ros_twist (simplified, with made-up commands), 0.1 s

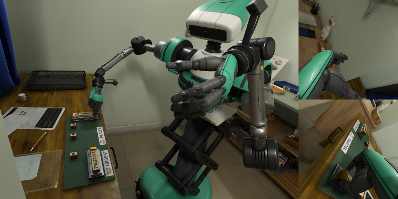R 443 -395 805, 28 -9 -96, 32 95 1, 12, tips 15 26 124, 15 62 125, 7 45 63, -10 42 56, -22 42 51. L 569 236 1246, 72 -64 -26, -59 -77 25, 96, tips 15 12 123, 21 -106 124, 4 -106 125, -13 -107 122, -28 -104 102. Base. Camera 825 443 1364, -62 -65 -45, -76 64 12

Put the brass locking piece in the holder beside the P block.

right_twist: {linear: {x: 0.003, y: 0.000, z: 0.007}, angular: {x: 0.00, y: 0.00, z: 0.00}}
right_gripper: {position: 0.010}
right_thumb: {thumb_x: -0.005, thumb_y: -0.050, thumb_z: 0.010}
right_index: {index_x: -0.005, index_y: 0.046, index_z: 0.011}
right_middle: {middle_x: 0.000, middle_y: 0.000, middle_z: 0.000}
right_ring: {ring_x: 0.000, ring_y: 0.000, ring_z: 0.000}
right_little: {little_x: 0.000, little_y: 0.000, little_z: 0.000}
left_twist: {linear: {x: 0.000, y: 0.000, z: 0.000}, angular: {x: 0.00, y: 0.00, z: 0.00}}
left_gripper: {position: 0.096}
left_thumb: {thumb_x: 0.000, thumb_y: 0.000, thumb_z: 0.000}
left_index: {index_x: 0.000, index_y: 0.000, index_z: 0.000}
left_middle: {middle_x: 0.000, middle_y: 0.000, middle_z: 0.000}
left_ring: {ring_x: 0.000, ring_y: 0.000, ring_z: 0.000}
left_little: {little_x: 0.000, little_y: 0.000, little_z: 0.000}
cmd_vel: {linear: {x: 0.000, y: 0.000}, angular: {z: 0.00}}
